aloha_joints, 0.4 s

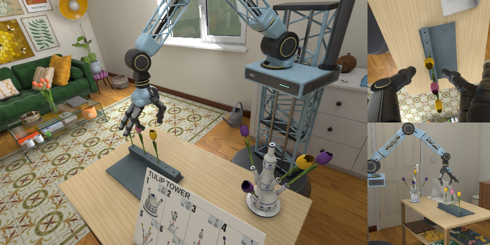R joints 12 40 11 92 -9 47 -2, 793 -55 297, 3 1 -100, 100 6 3, 62, tips 0 -44 176, 30 125 157, 0 41 178, -30 124 157. Torso joints 571. Base. Camera 998 709 776, -37 -76 -54, -86 50 -11
[0.212, 0.703, 0.192, 1.599, -0.152, 0.825, -0.027, 0.40, 0.000, -0.044, 0.176, 0.030, 0.125, 0.157, 0.000, 0.041, 0.178, -0.030, 0.124, 0.157, 0.571, 0.000, 0.000, 0.000]

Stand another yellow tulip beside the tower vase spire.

[0.209, 0.715, 0.189, 1.600, -0.153, 0.812, -0.024, 0.40, 0.000, -0.043, 0.176, 0.030, 0.125, 0.157, 0.000, 0.040, 0.178, -0.030, 0.124, 0.157, 0.571, 0.000, 0.000, 0.000]
